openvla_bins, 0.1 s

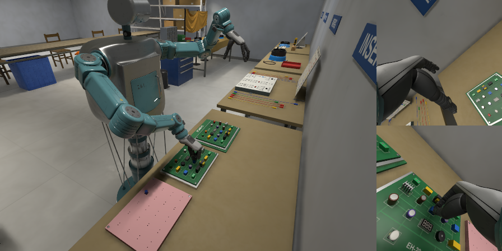R 33 166 955, 3 85 52, 87 23 -43, 0, tips 14 41 124, 17 51 126, 6 43 70. L 257 -369 1032, -1 85 53, -88 -26 40, 96, tips 15 12 123, 21 -106 124, 4 -106 125. Base. Camera 682, 1 -85 -53

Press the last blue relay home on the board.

128 120 129 128 128 128 0 128 128 128 128 128 128 128 128 128 128 128 128 128 128 128 255 128 128 128 128 128 128 128 128 128 128 128 128
